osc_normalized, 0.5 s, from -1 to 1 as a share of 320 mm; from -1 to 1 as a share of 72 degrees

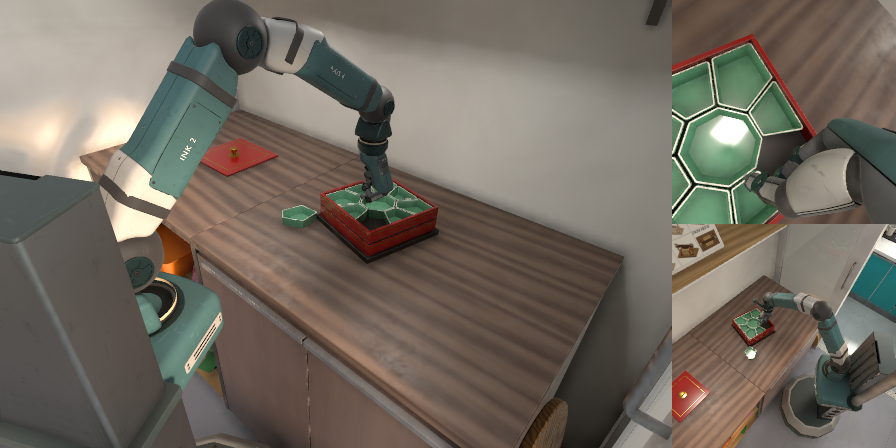R 548 -258 127, 28 53 -80, -38 -70 -60, 0, tips 41 43 121, 21 49 123, 5 40 64. Base. Camera -333 -409 640, 81 20 -56, 25 -97 1

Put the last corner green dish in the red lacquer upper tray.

[0.019, 0.109, 0.000, 0.000, 0.002, 0.669, 1.00, 0.000, 0.000, 0.000, 0.000, 0.000, 0.000, 0.000, 0.000, 0.000, 0.000, 0.000, 0.000]
